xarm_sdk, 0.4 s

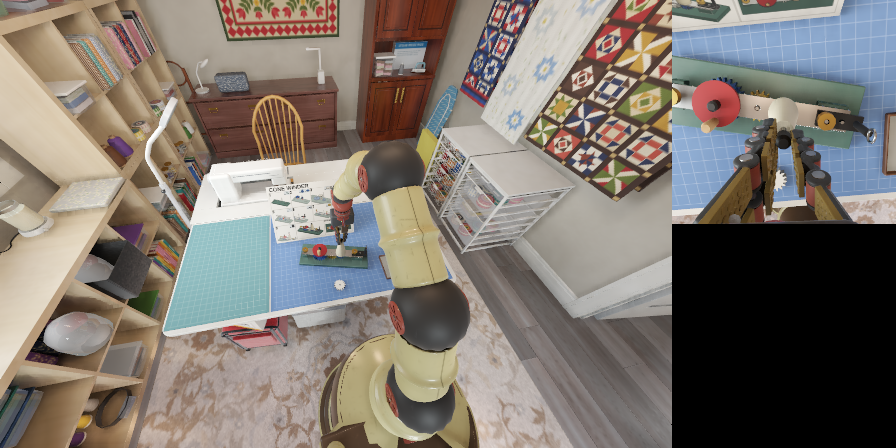R 618 -19 170, 0 0 -100, -14 -99 0, 13. Camera 53 170 988, 61 -18 -77, -28 -96 0
arm.set_servo_cartesian([618.1, -18.9, 169.7, 179.7, 0.0, -8.2])
arm.set_gripper_position(86)

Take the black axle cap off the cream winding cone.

arm.set_servo_cartesian([589.3, -8.5, 176.6, 179.7, -0.1, -6.9])
arm.set_gripper_position(46)
